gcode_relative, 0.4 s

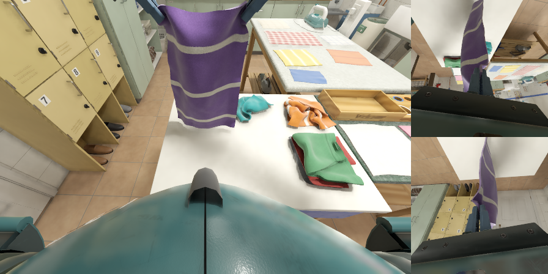R 543 -97 1239, 21 56 -80, -97 2 -24, 4. L 549 110 1235, 18 -57 -80, 97 -4 25, 3. Base. Head 0 52. Camera 105 0 1332, 62 0 -78, 0 -100 0

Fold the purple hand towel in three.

T1 G91 G1 X0.0 Y0.0 Z0.0 A0.0 B0.0 C0.0 S0.0
T2 G91 G1 X0.0 Y0.0 Z0.0 A0.0 B0.0 C0.0 S0.0
